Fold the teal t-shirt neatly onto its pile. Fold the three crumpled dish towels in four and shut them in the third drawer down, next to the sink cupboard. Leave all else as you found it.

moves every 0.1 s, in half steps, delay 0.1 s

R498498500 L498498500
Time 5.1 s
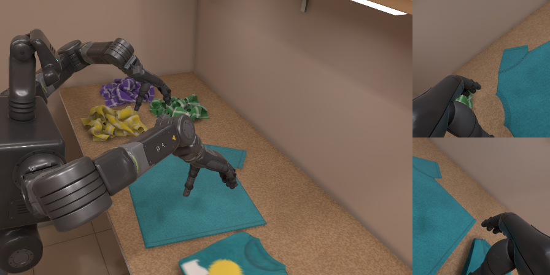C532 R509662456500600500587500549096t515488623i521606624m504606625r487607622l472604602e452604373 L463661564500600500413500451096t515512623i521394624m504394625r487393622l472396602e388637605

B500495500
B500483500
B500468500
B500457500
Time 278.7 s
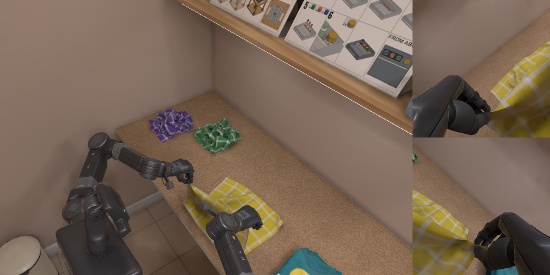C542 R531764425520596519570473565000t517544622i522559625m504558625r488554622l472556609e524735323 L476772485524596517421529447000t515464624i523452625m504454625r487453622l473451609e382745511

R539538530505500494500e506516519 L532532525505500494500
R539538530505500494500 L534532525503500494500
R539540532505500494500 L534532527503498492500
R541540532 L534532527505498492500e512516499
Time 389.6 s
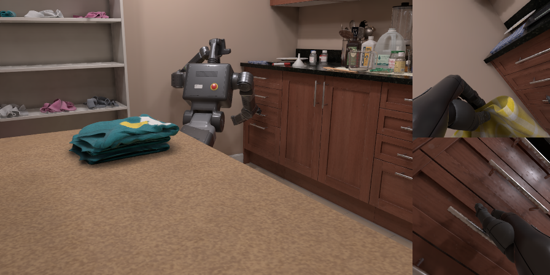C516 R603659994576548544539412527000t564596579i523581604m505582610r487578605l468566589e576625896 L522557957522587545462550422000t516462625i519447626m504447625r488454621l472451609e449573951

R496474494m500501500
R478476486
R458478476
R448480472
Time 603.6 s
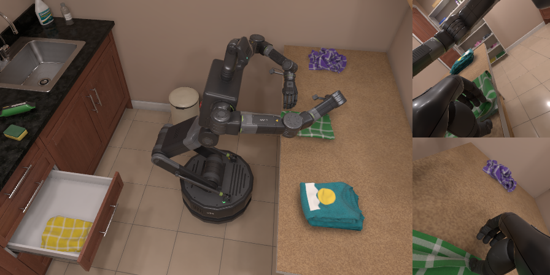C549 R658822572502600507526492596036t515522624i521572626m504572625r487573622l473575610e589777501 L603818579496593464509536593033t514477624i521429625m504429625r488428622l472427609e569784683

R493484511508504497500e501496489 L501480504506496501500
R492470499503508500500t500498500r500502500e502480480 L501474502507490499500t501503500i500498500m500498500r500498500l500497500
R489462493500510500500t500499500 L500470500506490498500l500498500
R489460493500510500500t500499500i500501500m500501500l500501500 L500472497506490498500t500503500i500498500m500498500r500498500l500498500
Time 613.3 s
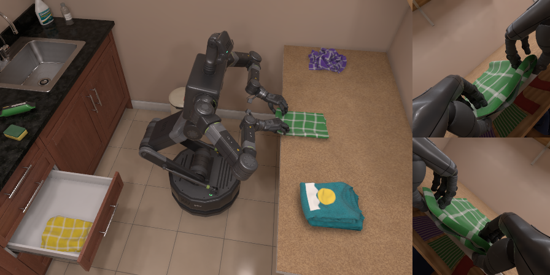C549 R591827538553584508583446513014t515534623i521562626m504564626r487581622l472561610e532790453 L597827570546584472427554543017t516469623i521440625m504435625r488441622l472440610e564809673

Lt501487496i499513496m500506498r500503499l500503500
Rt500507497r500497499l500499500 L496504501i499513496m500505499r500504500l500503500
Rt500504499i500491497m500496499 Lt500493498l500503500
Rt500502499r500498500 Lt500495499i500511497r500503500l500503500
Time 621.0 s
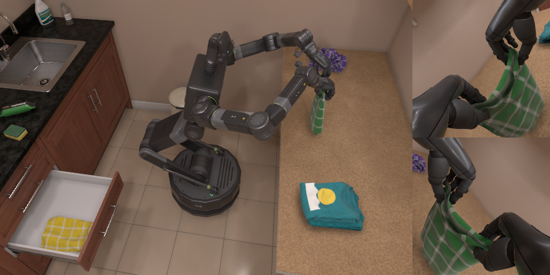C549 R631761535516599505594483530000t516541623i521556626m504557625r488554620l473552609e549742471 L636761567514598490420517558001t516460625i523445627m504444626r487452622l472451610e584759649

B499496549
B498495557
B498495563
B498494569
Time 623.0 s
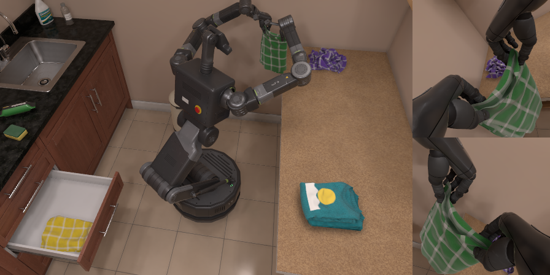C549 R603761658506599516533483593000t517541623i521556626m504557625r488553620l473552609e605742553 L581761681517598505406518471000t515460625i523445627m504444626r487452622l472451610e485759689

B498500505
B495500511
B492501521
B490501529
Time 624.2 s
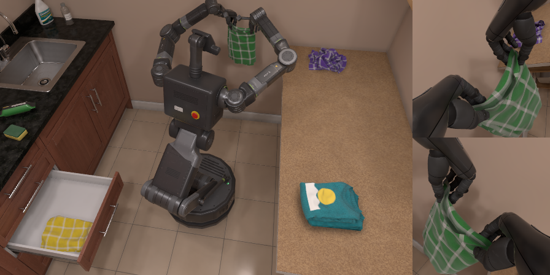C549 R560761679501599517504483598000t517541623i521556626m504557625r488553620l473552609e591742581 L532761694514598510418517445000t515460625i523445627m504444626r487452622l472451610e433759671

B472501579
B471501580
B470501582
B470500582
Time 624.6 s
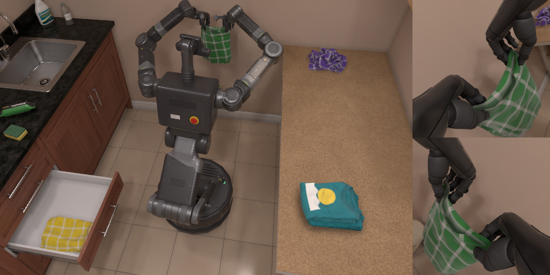C549 R522761685497599517481483597000t517541623i521556626m504557625r488553620l473552609e575742598 L491761694512598513434518427000t515460625i523445627m504444626r487452622l472451610e401759648

B471500582
B472501579
B473501576
B473501574
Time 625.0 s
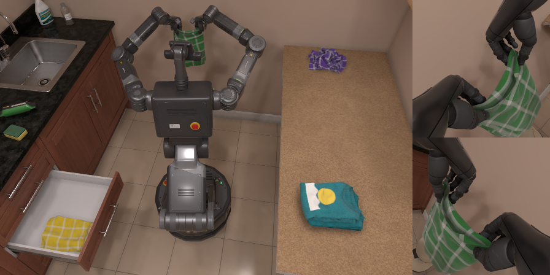C549 R482761682493599515457483589000t517541623i521556626m504557625r488553620l473552609e555742611 L450761682508598516454518413000t515460625i523445627m504444626r487452622l472451610e374759616

B475501570
B476501566
B479501560
B481501554
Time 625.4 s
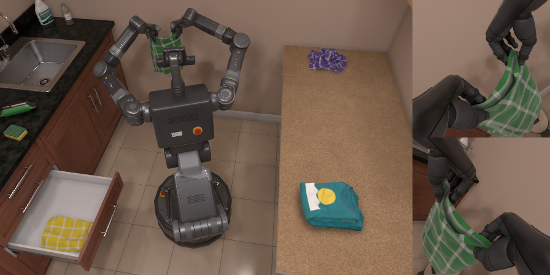C549 R444761669489599513437483576000t517541623i521556626m504556625r488553620l473552609e535742617 L413761662504598517476518405000t515460625i523445627m504444626r487452622l472451610e357759584

B483501547
B485501540
B488501532
B491501525
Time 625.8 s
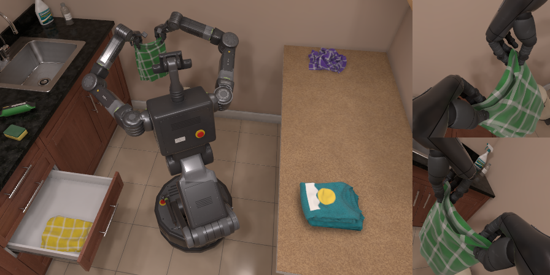C549 R424761657487599511427483566000t517541623i521556626m504556625r488553620l473552609e521742620 L394761646502598518490518402000t515460625i523445627m504444626r487452622l472451610e350759560

B495500516
B498500507
B499501505
B498504510
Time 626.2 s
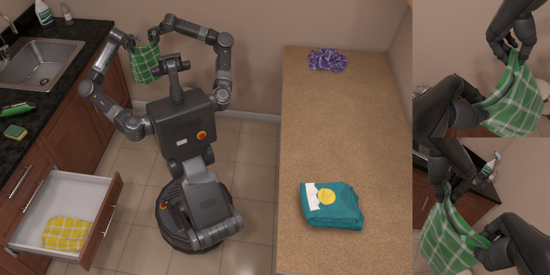C549 R417761652487599511423483562000t517541623i521556626m504556625r488553620l473552609e516742620 L388761639501598518496518402000t515460625i523445627m504444626r487452622l472451610e348759551

B496508521
B494512531
B491516540
B489518548
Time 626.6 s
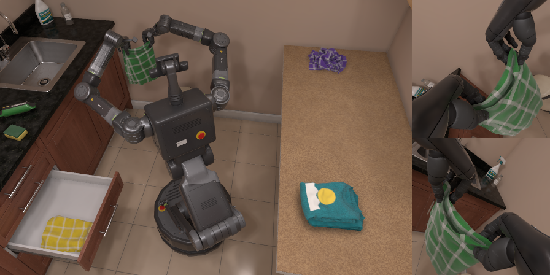C549 R409761649486599510421483558000t517541623i521556626m504556625r488553620l473552609e507742620 L381761634499598517500517401000t515460625i523445627m504444626r487452622l472451610e343759541

B488521557
B487524563
B485526568
B484527574
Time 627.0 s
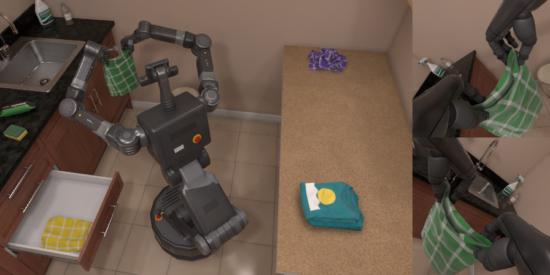C549 R379761627485599507411483543000t517541623i521556626m504556625r488553620l473552609e482742617 L353761607497598517518517403000t514460625i523445627m504444626r487452622l472451610e334759513

B483528578
B483530580
B483530579
B482530581
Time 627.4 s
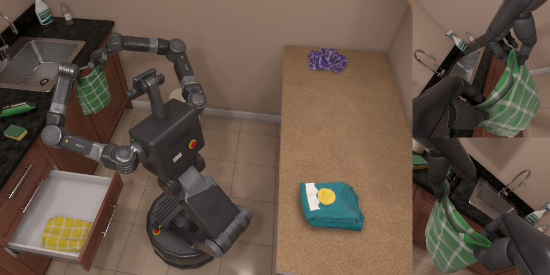C549 R345761591483599504404483521000t517542623i521556626m504556625r488553620l473552609e449742606 L325761566493598516540518410000t514460625i523445627m504444626r487452622l472451610e328759470

B482529578
L504496499 B483528575
B485526572
B486524566
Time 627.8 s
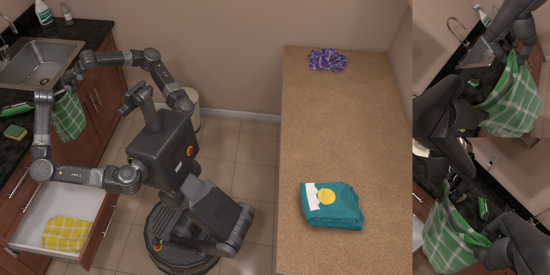C549 R321761547483599500401483498000t517542623i521556626m504556625r488553620l473552609e418742586 L307761519489598514560518422000t514460625i523445627m504443626r487452622l472451610e333759426

B487522559
B489520551
B491516544
B493513536
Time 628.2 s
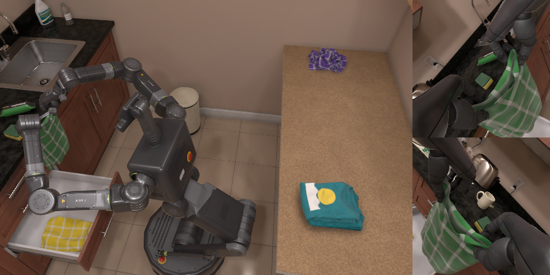C549 R310761514483599497403483482000t517542623i521556626m504556625r488553620l473552609e398742567 L301761484487598512572518433000t514460625i523445627m504443626r487452622l472451610e344759394

B495510526
B497507516
hold
hold
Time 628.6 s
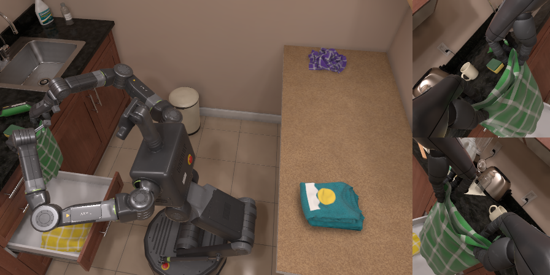C549 R307761493484599495406483472000t517542623i521556626m504556625r488553620l473552609e390742557 L301761462486598511578518441000t514460625i523445627m504443626r487452622l472451610e351759380

hold
B500500500
hold
hold
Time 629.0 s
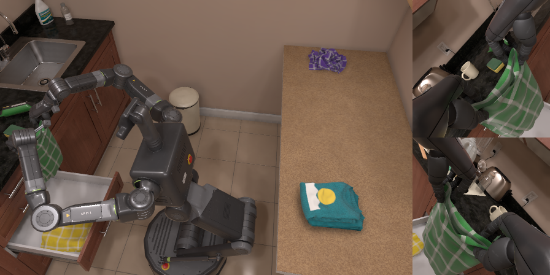C549 R306761494484599495406483472000t517542623i521556626m504556625r488553620l473552609e390742557 L301761462486598510579517441000t514460625i523445627m504443626r487452622l472451610e351759380

hold
hold
hold
hold
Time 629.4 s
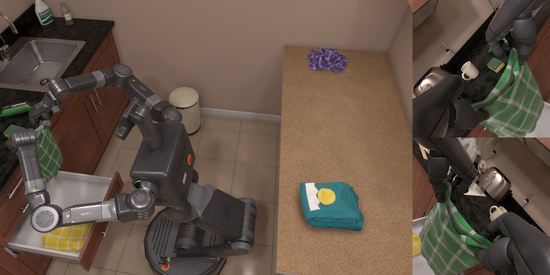C549 R307761493484599495406483472000t517542623i521556626m504556625r488553620l473552609e390742556 L301761462486598510579518441000t514460625i523445627m504443626r487452622l472451610e351759379

hold
hold
hold
hold
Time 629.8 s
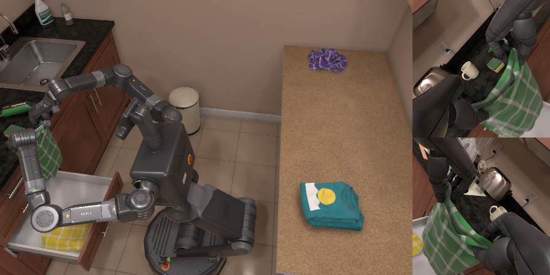C549 R306761493484599495406483472000t517542623i521556626m504556625r488553620l473552609e390742556 L301761462486598510579518441000t514460625i523445627m504443626r487452622l472451610e351759379

hold
hold
hold
hold
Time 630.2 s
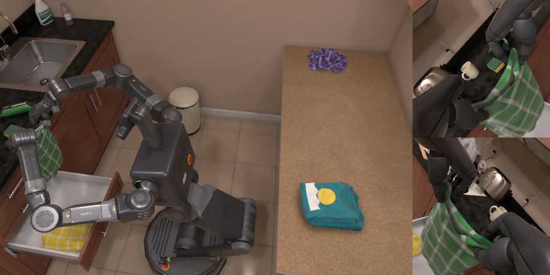C549 R306761493484599495406483472000t517542623i521556626m504556625r488553620l473552609e390742556 L301761462486598510579518441000t514460625i523445627m504443626r487452622l472451610e351759379

hold
hold
hold
hold
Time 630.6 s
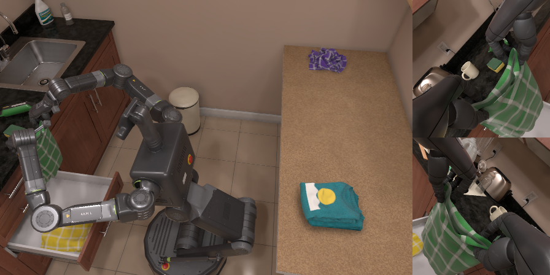C549 R306761493484599495406483472000t517542623i521556626m504556625r488553620l473552609e390742556 L301761462486598510579518441000t514460625i523445627m504443626r487452622l472451610e351759379

R502500499
R502508499e489524499 L500508500e495518507
R500522500e477552500 L500522500e487542513
R496536501500500497500e470572501 L498538501500500497500e481560515
R496548501e467582500 L496546501e477568513
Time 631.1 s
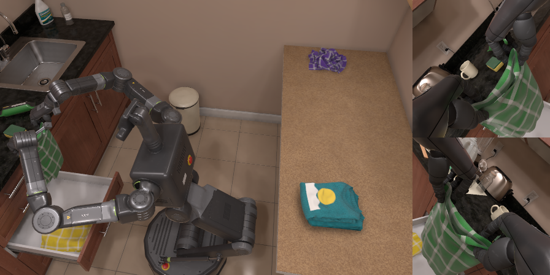C549 R306765493484599495406483472000t517542623i521556626m504556625r488553620l473552609e388748557 L301765462486598511579518441000t514460625i523445627m504443626r487452622l472451610e350763380

R498554501e468588505 L497554500e476576511
R503554500e470588504 L502554499e476576511
R503540500500500500500e473570501 L504540499e479562512
R503536498e474562500 L504534499e480554511
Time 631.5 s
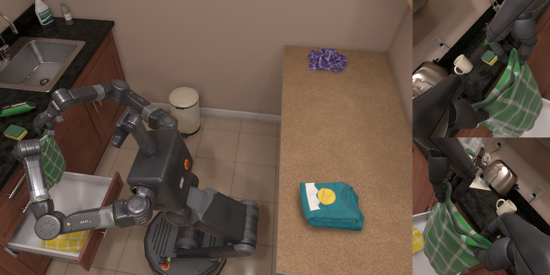C549 R305777494485599495405484472000t517542623i521556626m504556625r488553620l473552609e381766558 L300777462487599511579517441000t514460625i523445627m504443626r487452622l472451610e345779383

R502534499e474558500 L503534500499500498500e479550509
R502538499e473562501 L500540500e476556511
R500544500e469570499 L500544500e474564513
R502542499e470570498 L502542499e474562513
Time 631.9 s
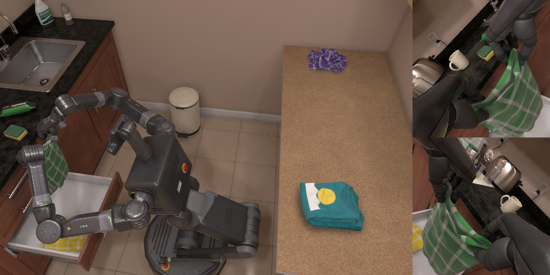C549 R305786494485599495405484472000t517542623i521556626m504556625r488553620l473552609e376780558 L300786462488599510579516441000t514460625i523445627m504443626r487452622l472451610e340791384

R503536498e470564498 L504536499e476558511
R504532499e469562496 L504534499e476554511
R504536499e468568495 L504536499e476558514
R504536499e468564495 L503534500e474556515
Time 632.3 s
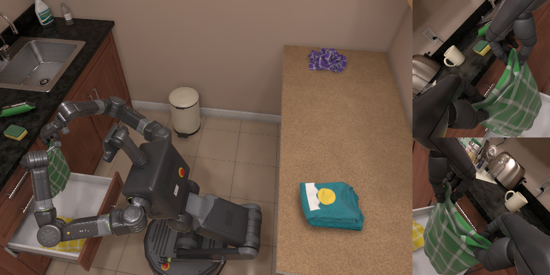C549 R305795494485599495405484472000t517542623i521556626m504556625r488553620l473552609e369794558 L300795462488599510579516441000t514460625i523445627m504443626r487452622l472451610e335804387

R504530499e467560493 L504528499501500502500e474554518
R507524499e464558490 L507524499e472550520
R509510498501500502500e468546485 L509510498500500503500e476536521
R509496498e479528486 L509496498e488518517
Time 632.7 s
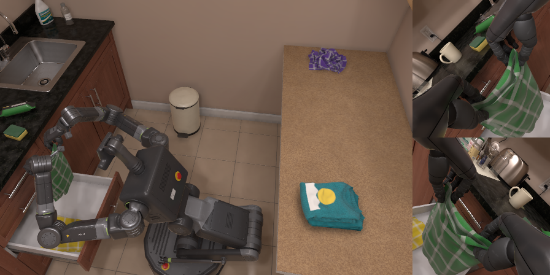C549 R306802493485599495405484472000t517542623i521556626m504556625r488553620l473552609e362808557 L300802462487599511579517441000t514460625i523445627m504443626r487452622l472451610e329816390

R508488497e491506489 L509490498
R506494498501498502500 L506494498
hold
hold
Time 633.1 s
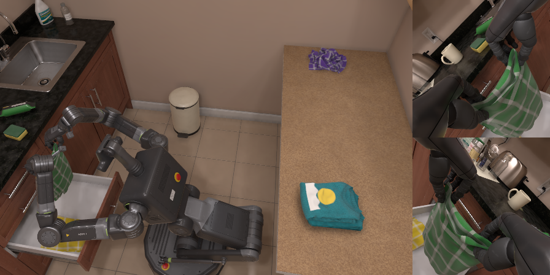C549 R307800493483599495406483471000t517542623i521556626m504556625r488553620l473552609e360810555 L302800462486598511579518441000t514460625i523445627m504443626r487452622l472451610e327817393

hold
hold
hold
hold
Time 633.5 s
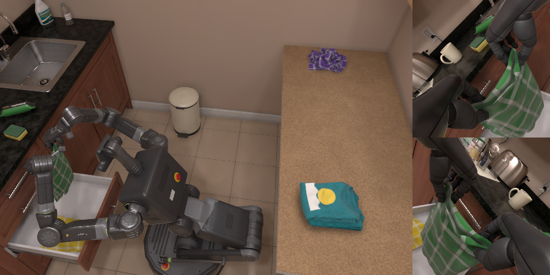C549 R307801493484599495406483471000t517542623i521556626m504556625r488553620l473552609e360811555 L301801462486598511579517441000t514460625i523445627m504443626r487452622l472451610e327817393

hold
hold
hold
hold
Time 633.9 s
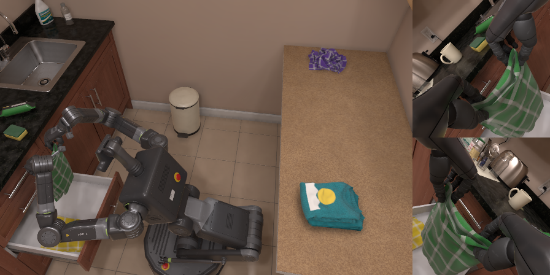C549 R306801493484599495406483471000t517542623i521556626m504556625r488553620l473552609e360811555 L301801462486598511579517441000t514460625i523445627m504443626r487452622l472451610e327817393

hold
hold
hold
hold
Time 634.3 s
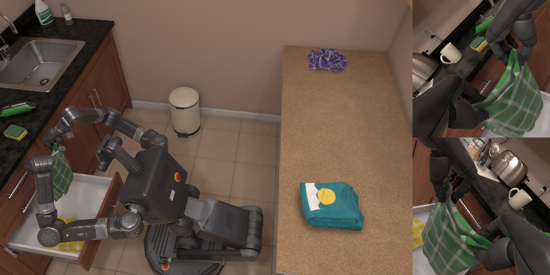C549 R306801493484599495406483471000t517542623i521556626m504556625r488553620l473552609e360811555 L301801462486598511579517441000t514460625i523445627m504443626r487452622l472451610e327817392

hold
R493514508500502503500 L493512508502500503500e501508489
R484528515498502504500 L483528514504500505500e501514479
R478538520498502507500 L476538519504500505500e500524484
R476542521496504508500 L475542520504500505500
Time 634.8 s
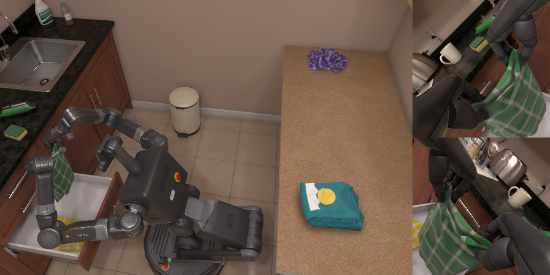C549 R305804495482598495406482472000t517542623i521556626m504556625r488553620l473552609e360814557 L299804463484598512579520441000t514460625i523445627m504443626r487452622l472451610e328819390

R475544523496504508500 L472544520503500508500
R473550521497504510500 L469552519505500509500
R469556519497504510500 L466556519506498508500
R465562517497504510500 L464560516506498508500
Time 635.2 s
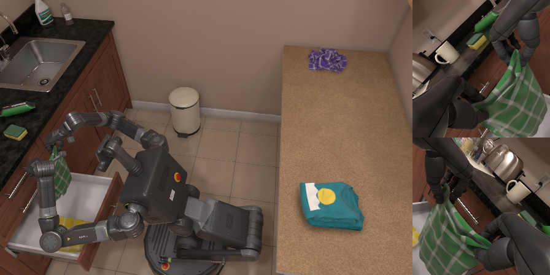C549 R298814500476597493406475475000t517542623i521556626m504556625r488553620l473552609e363823562 L292814468480597515577525442000t514460625i523445627m504443626r487452622l472451610e328826389

R463564514497504510500 L463562514506498508500e509562498
R465562510497504510500 L465562510507498509500e512562499
R468558508497502510500 L466560509507498509500
R469556506497502510500 L468556505506498508500
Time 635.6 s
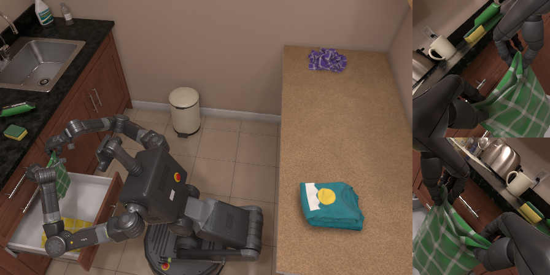C549 R290828503469595492408468479000t517542623i521556626m504556625r488553620l473552609e366834564 L284828472474595519577532444000t514460625i523445627m504443626r487452622l472451610e329839388

R472552507499504508500 L472552504505498506500
R475548504499504508500 L474548503503496508500
R477540503499502508500 L477540503503496508500
R482536504499502506500 L481534502504498505500
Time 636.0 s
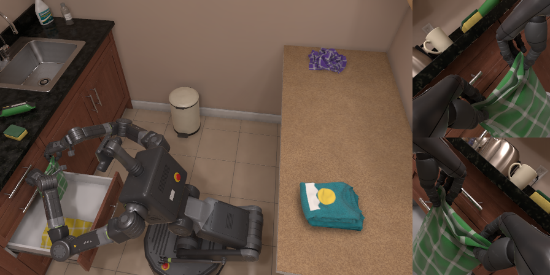C549 R283840504463593492409462481000t517542623i521556626m504556625r488553620l473552609e369843565 L277840473469592522576538447000t514460625i523445627m504443626r487452622l472451610e332848387

R491520502 L490522500
hold
R502496499
hold
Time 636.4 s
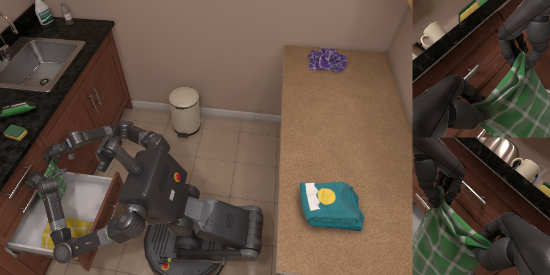C549 R280845505461592492410460482000t517542623i521556626m504556625r488553620l473552609e370846564 L274845473467591523576540448000t514460625i523445627m504443626r487452622l472451610e334851386

hold
hold
hold
R500496497
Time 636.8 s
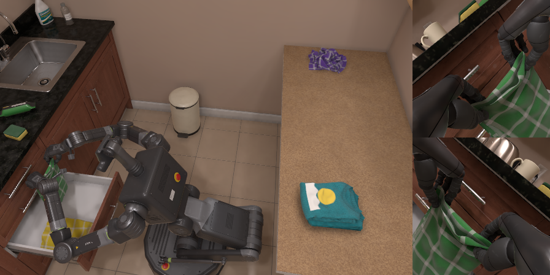C549 R280845505461592492410460482000t517542623i521556626m504556625r488553620l473552609e370846564 L274845473467591523576540448000t514460625i523445627m504443626r487452622l472451610e334851386

hold
hold
hold
hold
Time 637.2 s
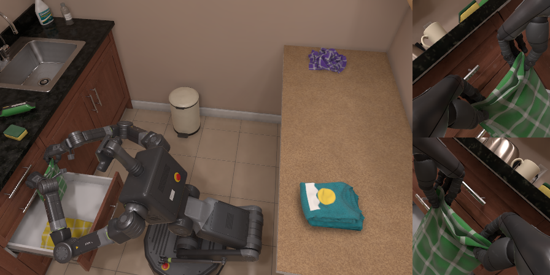C549 R280845505461592492410460482000t517542623i521556626m504556625r488553620l473552609e370846564 L274845473467591523576540448000t514460625i523445627m504443626r487452622l472451610e334851386

R506514498e507504505 L506514498
R513530497500498497500 L510530497499502498500
R516540498 L515540496498502497500
R518538496500498497500 L518540496496502495500
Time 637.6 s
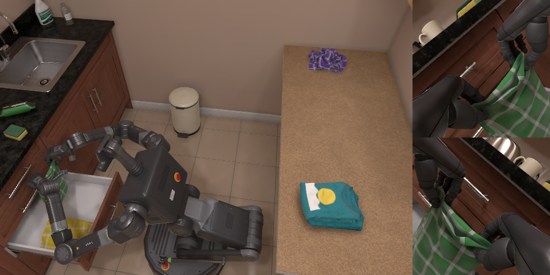C549 R281849504462592492410461481000t517542623i521556626m504556625r488553620l473552609e371847565 L275849473467592523575540448000t514460625i523445627m504443626r487452622l472451610e335853385

R521542494501496494500 L522542495496502495500
R526542495501496492500 L526542495495504494500
R533546494503498490500 L531546494497504492500
R538546490503498490500 L538546493497502492500
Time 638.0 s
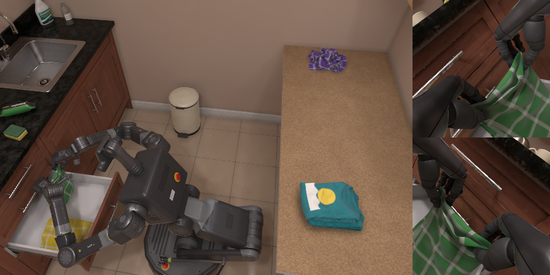C549 R286859504466594491409465479000t517542623i521556626m504556625r488553620l473552609e375851566 L279859472471594520576535445000t514460625i523445627m504443626r487452622l472451610e337858383

R543550489503496490500 L544550491494502492500e516520482
R547550491503496490500 L548550490493504491500e515516480
R548550490504496489500 L548550490493504491500
R550550489504496489500 L549550492494504492500
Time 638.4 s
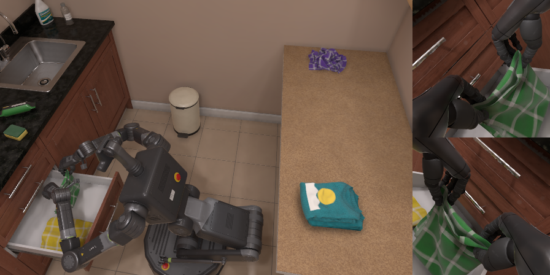C549 R295870502472596492407471476000t517542623i521556626m504556625r488553620l473552609e379856568 L288870470477596517576528442000t514460625i523445627m504443626r487452622l472451610e341862379

R547548488503496490500 L547548491494504492500
R544546491503496490500 L544546491493504491500
R539542492504496489500e514508504 L539542492493504491500
R538540490504496489500e511506504 L538540493494504492500
